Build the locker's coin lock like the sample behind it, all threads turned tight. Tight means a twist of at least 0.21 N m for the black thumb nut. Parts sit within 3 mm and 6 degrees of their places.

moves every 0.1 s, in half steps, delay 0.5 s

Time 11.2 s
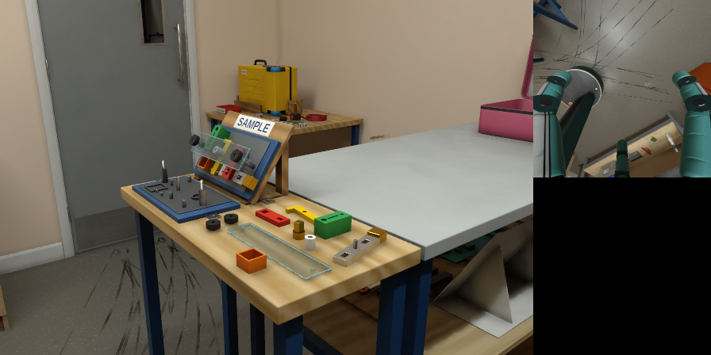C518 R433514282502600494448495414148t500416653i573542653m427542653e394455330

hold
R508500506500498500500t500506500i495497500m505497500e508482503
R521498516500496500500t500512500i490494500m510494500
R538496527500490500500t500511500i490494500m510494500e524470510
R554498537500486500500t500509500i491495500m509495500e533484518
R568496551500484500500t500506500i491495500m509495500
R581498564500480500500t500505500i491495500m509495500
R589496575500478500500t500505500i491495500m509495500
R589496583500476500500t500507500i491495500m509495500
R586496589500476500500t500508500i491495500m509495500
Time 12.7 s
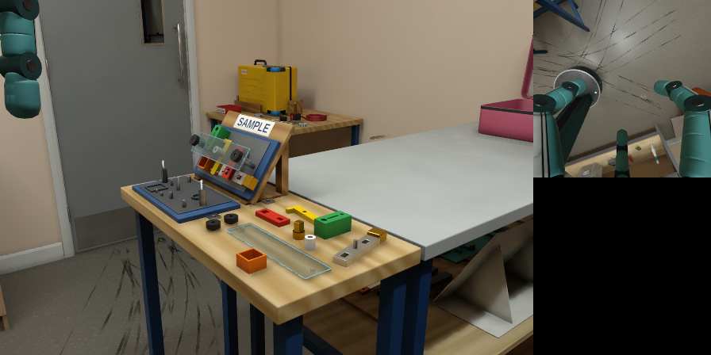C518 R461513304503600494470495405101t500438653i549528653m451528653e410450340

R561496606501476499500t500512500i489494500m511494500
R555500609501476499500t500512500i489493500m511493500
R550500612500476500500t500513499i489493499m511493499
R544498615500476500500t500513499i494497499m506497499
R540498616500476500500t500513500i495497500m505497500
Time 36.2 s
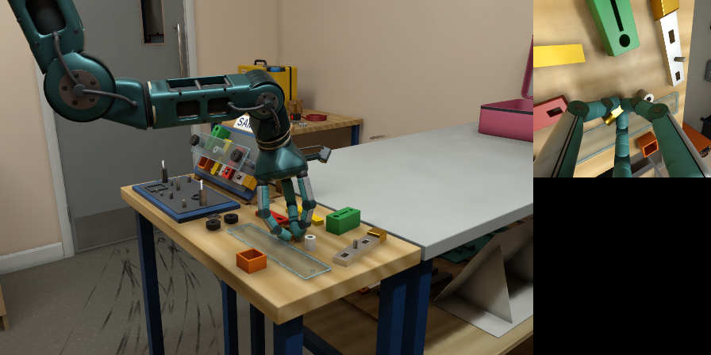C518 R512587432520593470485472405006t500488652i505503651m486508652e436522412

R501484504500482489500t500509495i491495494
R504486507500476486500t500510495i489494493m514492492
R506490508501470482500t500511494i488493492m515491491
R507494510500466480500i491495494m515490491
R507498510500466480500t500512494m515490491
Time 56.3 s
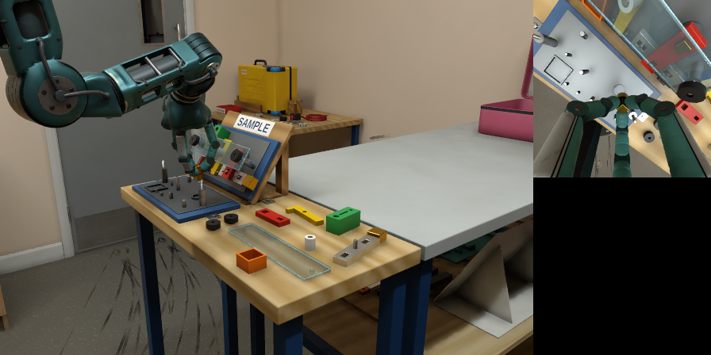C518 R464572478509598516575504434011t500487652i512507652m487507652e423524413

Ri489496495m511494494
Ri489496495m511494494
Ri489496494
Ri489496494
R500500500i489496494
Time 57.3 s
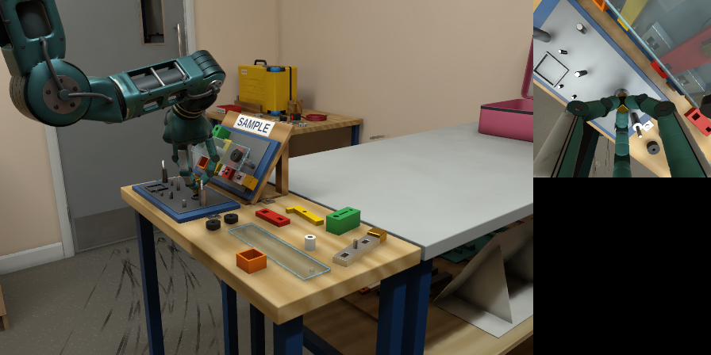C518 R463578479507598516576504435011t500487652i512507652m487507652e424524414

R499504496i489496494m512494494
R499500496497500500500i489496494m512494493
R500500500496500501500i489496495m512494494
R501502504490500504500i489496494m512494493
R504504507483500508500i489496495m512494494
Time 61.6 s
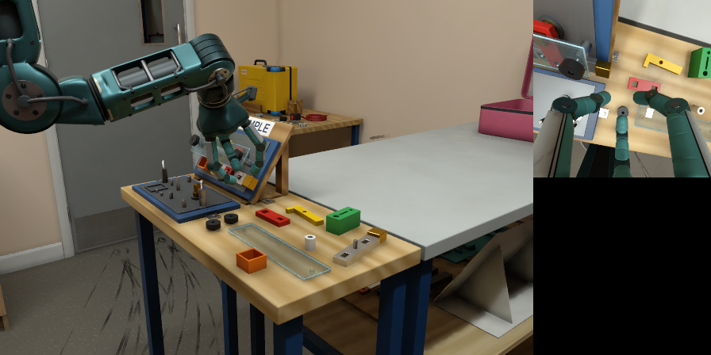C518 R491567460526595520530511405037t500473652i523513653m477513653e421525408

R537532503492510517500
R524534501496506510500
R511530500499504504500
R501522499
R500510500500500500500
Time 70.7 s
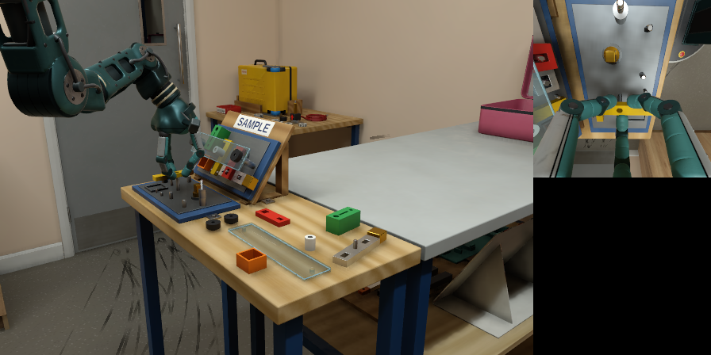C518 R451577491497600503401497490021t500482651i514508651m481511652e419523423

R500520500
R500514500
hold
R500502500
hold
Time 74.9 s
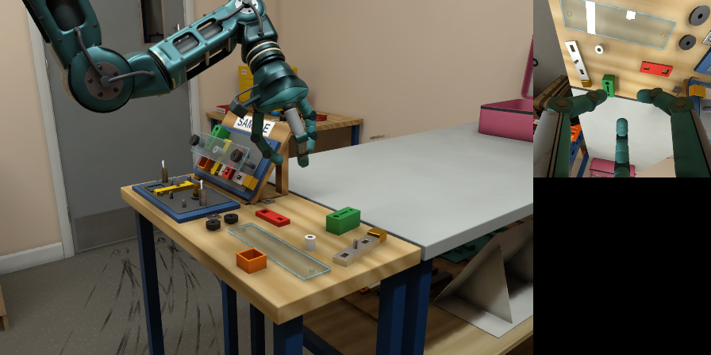C518 R516554439527596510478496597049t500467653i528516652m472516653e439520420

R541504473497514525500
R530510482497506528500
R518512487497504525500
R508512494497502520500
R503510497497500514500
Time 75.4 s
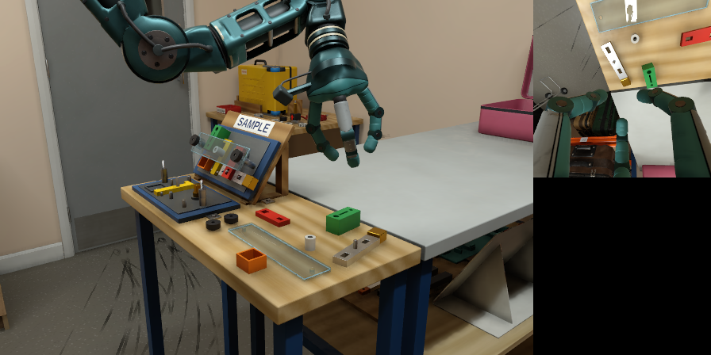C518 R535550423524597504513493599049t500467653i528516652m472516653e461510420

hold
R500502500
hold
hold
hold
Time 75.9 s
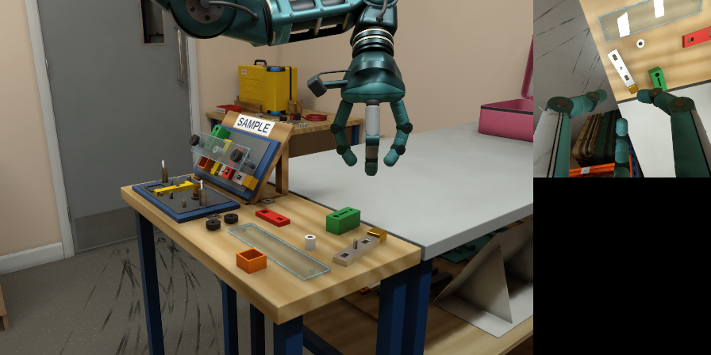C518 R541552419502600500519499598049t500467653i528516652m472516653e478495421

R500508500e500508500
R500524500e500522500
R500540500e500536500
R500550500e501540499
R500550500e503540500
R500542500e500540500
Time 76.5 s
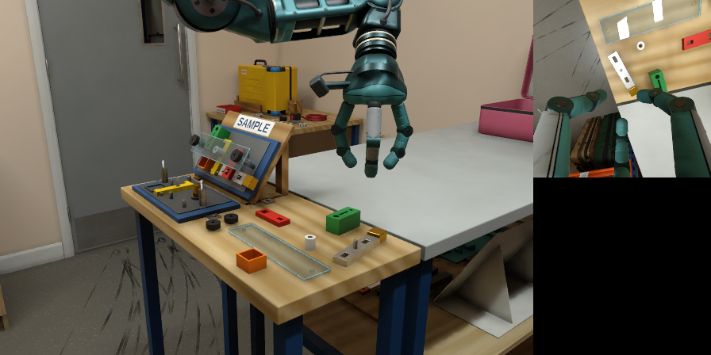C518 R541553419500600500519500598049t500467653i528516652m472516653e480493421

R500538500e500540500
R500536500e500540500
R500540500e501540501
R500540500e500540500
R500538500e500540500
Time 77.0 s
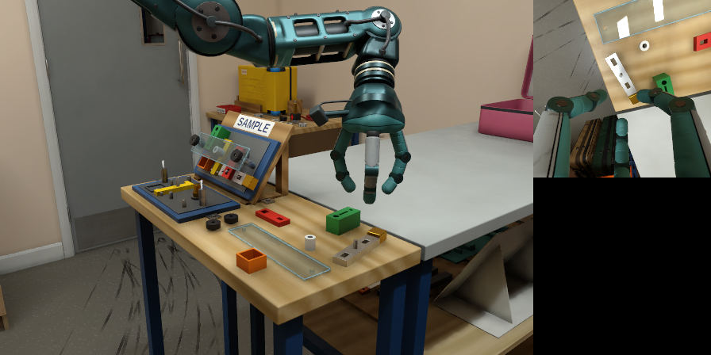C518 R541564419500600500519500598049t500467653i528516652m472516653e480501421

R500530500e500540500
R500516500e500532500
hold
hold
hold
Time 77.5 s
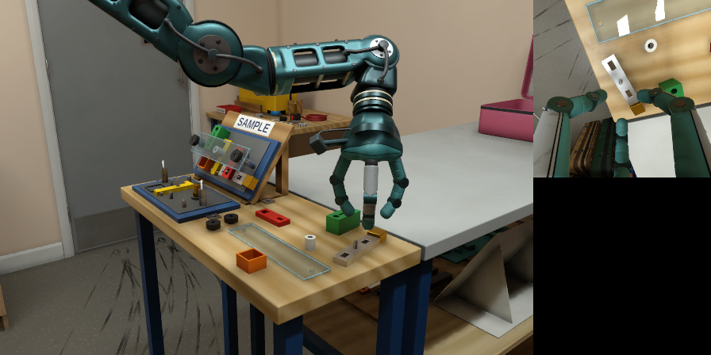C518 R541574419500600500519500598049t500467653i528516652m472516653e480512421

hold
R497512500
R496522501
R496532501
R497536500501500501500
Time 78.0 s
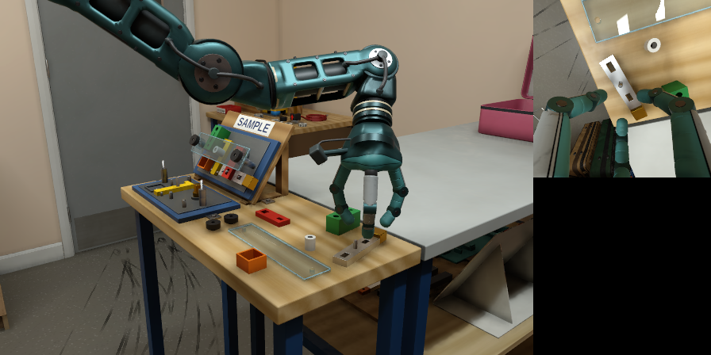C518 R541578419500600500519500598049t500467653i528516652m472516653e480518421

R499534501
R500526500
R500518500
R500512500
R500506500
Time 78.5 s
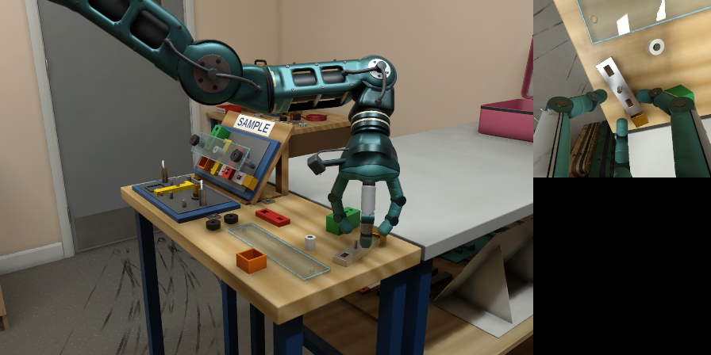C518 R540582419500600500519500598049t500467653i528516652m472516653e479518421

R500506500
hold
hold
Rt500503500i498499500m502499500
Rt500509500i493496500m507496500
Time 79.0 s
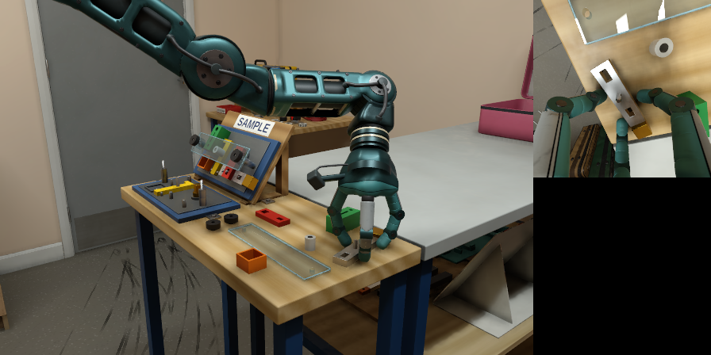C518 R540588419500600500519500598049t500467653i528516652m472516652e481516421

Rt500502500i498499500m502499500
Rt500505498i494496498m506496498
Rt500509497i490494496m511494496
Rt500510497i488493496m512493496
R497502500
R497494500
R499486501i490494496
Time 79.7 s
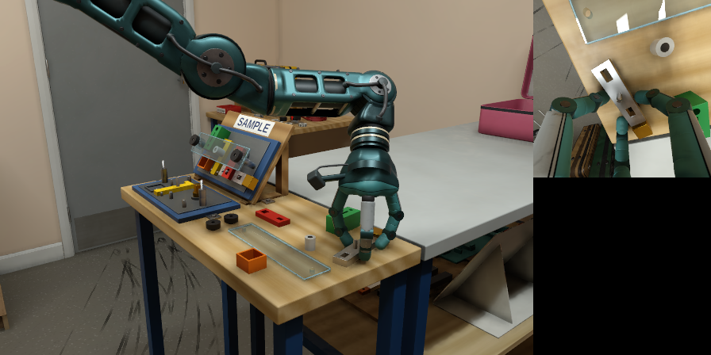C518 R540588419500600500519500598040t500472653i525514652m476514652e481516421

R501480501500500492500
R500476500501500487500
R496476499500500494500
R499476499499500504500
R501482501500500508500
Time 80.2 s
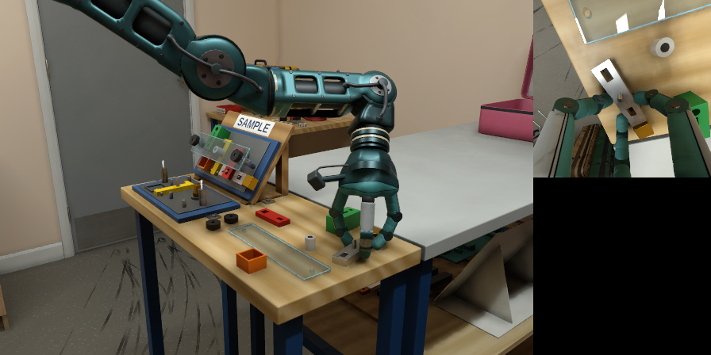C518 R540588419500600501519500598031t500477651i524514652m481511651e480517421

R503490500500500508500
hold
hold
hold
R499498501
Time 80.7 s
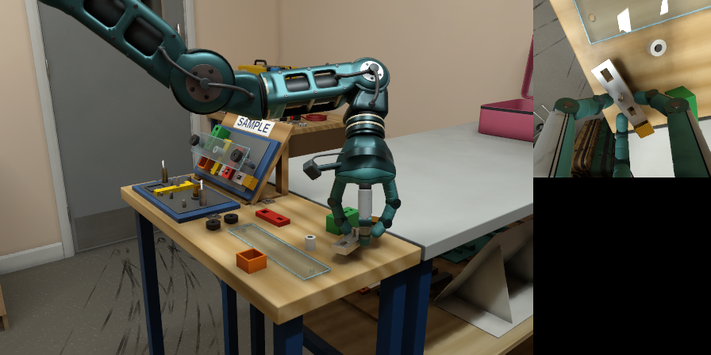C518 R540583419504600500519499598030t500478651i524514652m482510651e477521421

R499490501e500490500
R500476500e500476500
R500460500e500462500
R499448499e500456500
R500440500e500454500
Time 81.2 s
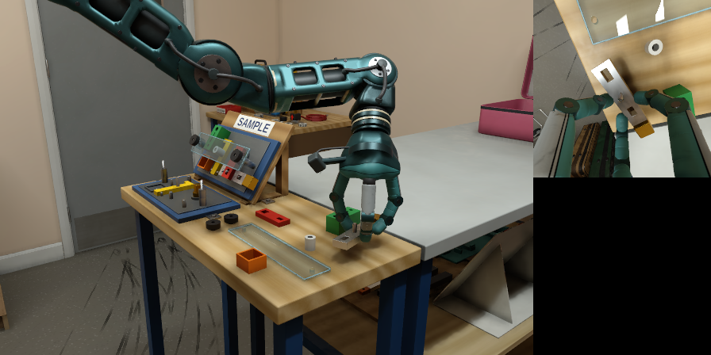C518 R540581419500600500519500598030t500478651i524514652m482510651e479518421

R500448500e500456500
R500456500e500458500
R500458500e500458500
R500460500e500458500
R499458499e500458500
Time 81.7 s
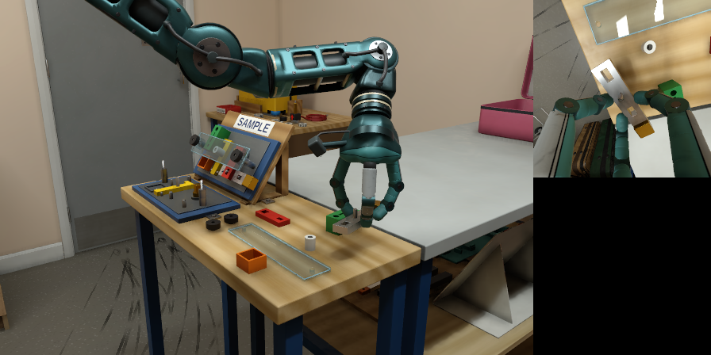C518 R540573419500600500519500598030t500478651i524514652m482510651e479511421

R497464500e500456500
R499476501e501462501
hold
R500498500
hold
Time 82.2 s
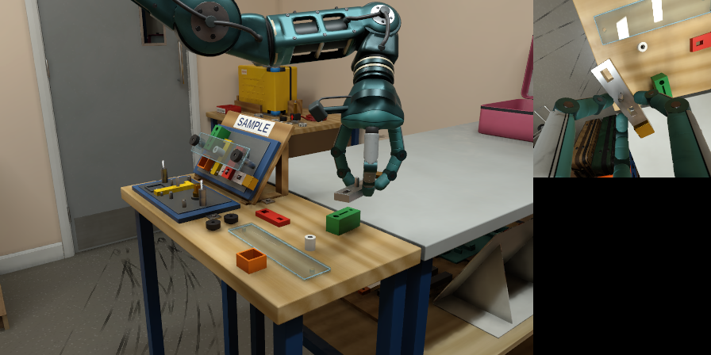C518 R540561419500600500519500598030t500478651i524514652m482510651e479500421

hold
hold
R497494503500500492500
R493490504501500484500
R484490507503500477500
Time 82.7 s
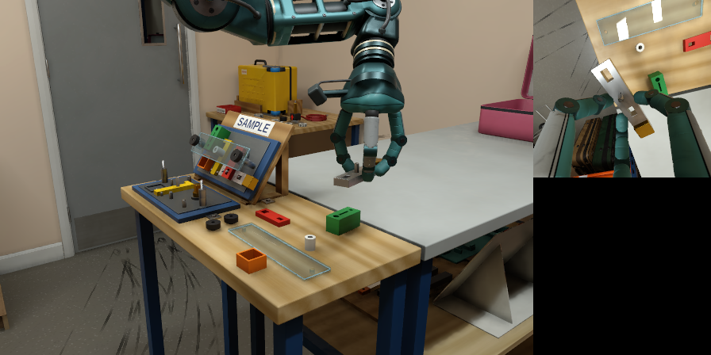C518 R540556420500600500519500598030t500478651i524514652m482510651e479493421

R477492508504500470500
R470494513507502465500
R466494517508506460500
R455494525514514458500
R441494534521522459500
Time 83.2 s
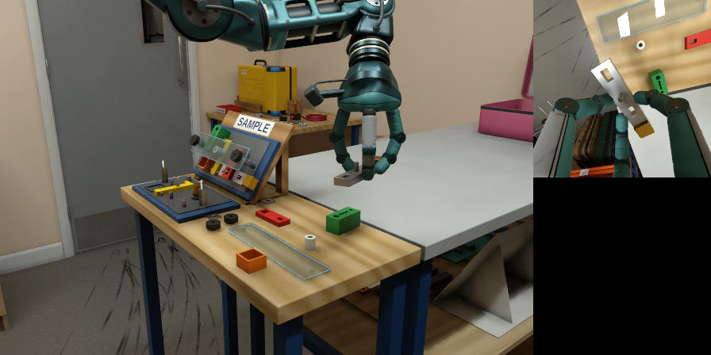C518 R540555420505600501519498598030t500478651i524514652m482510651e476497421

R434496535533530462500
R431498535541536465500
R429500537547538470500
R428500541552536479500
R426500542557536489500
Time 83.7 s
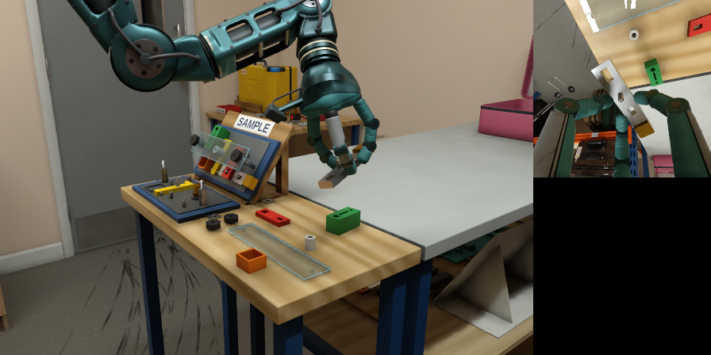C518 R532554424537593506521485597030t500478651i524514652m482510651e454514418

R422500544558534501500
R419500547559532514500
R415500548559530523500
R415500548557528528500
R417502550555526532500
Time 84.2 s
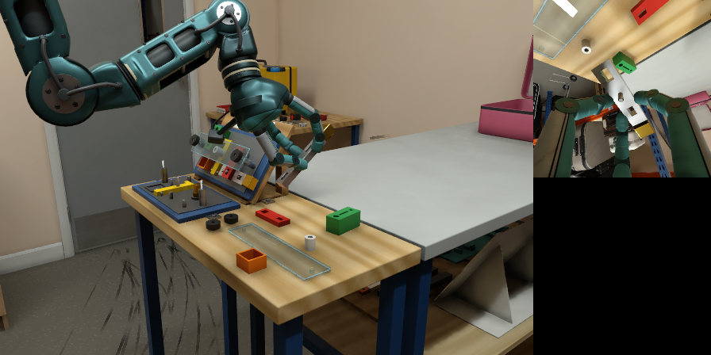C518 R515553435566572520539444574030t500478651i524514652m482510651e427524411

R418508548548526540500
R419512547540526548500
R424520545530526555500
R429530542520528559500
R438538537507530558500
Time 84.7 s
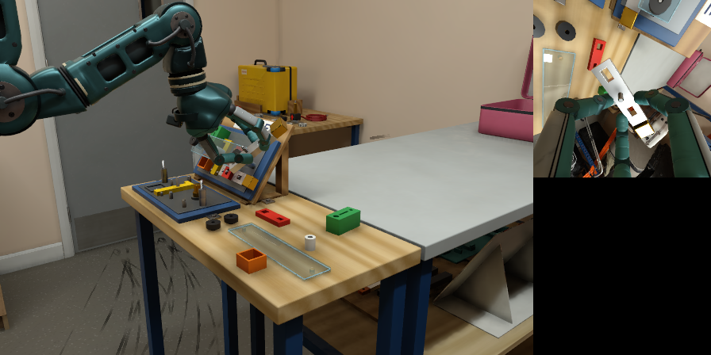C518 R493553448566566535562425523030t500478651i524514652m482510651e410525403

R446542531494532557500
R456544524486530551500
R463544520480528545500
R469544517479522535500
R473542516477514528500
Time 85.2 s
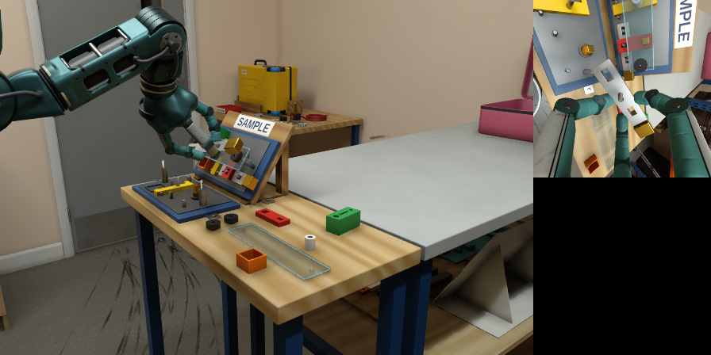C518 R471557460546578543589458482030t500478650i524514652m482510651e406524400

R480536511475508523500
R489528508476504518500
R494522506480502514500
R496518504483500511500
R499512501490500507500
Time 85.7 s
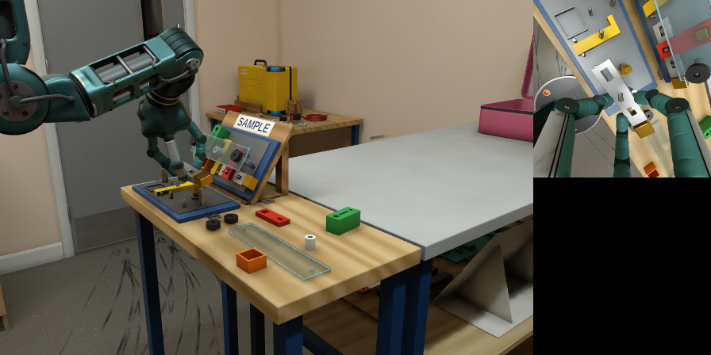C518 R460568465519595525592492462030t500478650i524514652m482510651e414525405

R499506501494500503500
R499502499
hold
hold
hold
